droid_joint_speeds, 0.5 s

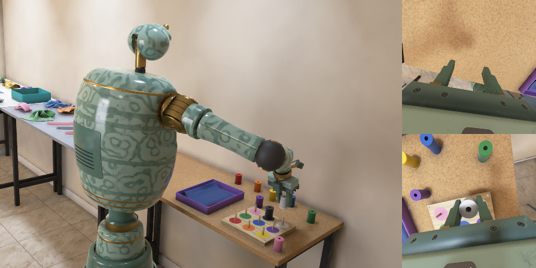R joints 53 75 -68 106 80 -68 55, 463 -415 80, 33 0 -94, 0 -100 0, 32. L joints 50 67 -49 120 114 -117 -90, 395 332 156, 1 -1 -100, 10 -100 1, 60. Torso joints 349. Base. Camera -836 -1204 754, 69 67 -28, 71 -70 8

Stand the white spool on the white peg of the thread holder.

[-0.12, 0.14, -0.03, 0.02, -0.07, 0.23, -0.12, 0.75, 0.00, 0.00, 0.00, 0.00, 0.00, 0.00, 0.00, 0.45, 0.000, 0.000, 0.000, 0.000]
